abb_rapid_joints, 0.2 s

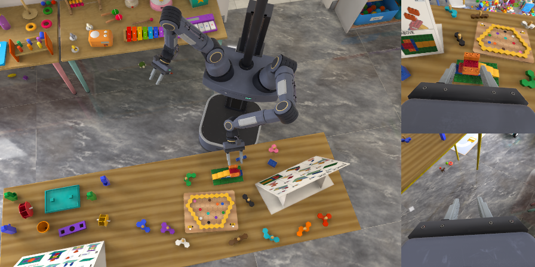R joints 52 21 -41 137 110 57 14, 216 -505 945, 66 -30 -68, -42 -91 0, 42. L joints 1 73 30 100 54 -76 132, 568 72 879, 69 32 -65, 42 -91 1, 58. Torso joints 586. Base. Camera 1195 -6 2579, -40 -8 -91, -25 97 2
T_ROB_R: MoveAbsJ [52.2,21.0,-40.9,137.2,110.3,56.6,14.0], vmax, fine, tool0;
T_ROB_R: g_MoveTo 42.4;
T_ROB_L: MoveAbsJ [0.6,73.3,29.6,99.6,53.6,-75.7,132.1], vmax, fine, tool0;
T_ROB_L: g_MoveTo 57.8;
Set_torso [585.9];
Set_base [0.0,0.0,0.0];

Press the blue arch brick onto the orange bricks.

T_ROB_R: MoveAbsJ [52.2,21.0,-40.9,137.2,110.3,56.5,14.0], vmax, fine, tool0;
T_ROB_L: MoveAbsJ [0.9,74.8,29.1,103.6,54.0,-80.1,138.1], vmax, fine, tool0;
T_ROB_L: g_MoveTo 79.8;
Set_base [0.1,0.0,0.0];
